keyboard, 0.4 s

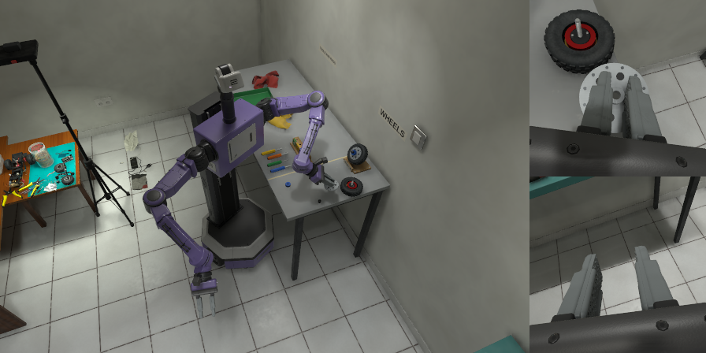R -242 1360 513, 14 52 -84, -99 0 -16, 36. L 318 1400 1196, 78 62 -6, -10 3 -99, 16. Base. Camera 1523, -1 75 66, 100 2 0

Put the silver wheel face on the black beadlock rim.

L> d36 f7 w17 k1 q15 j4 x16
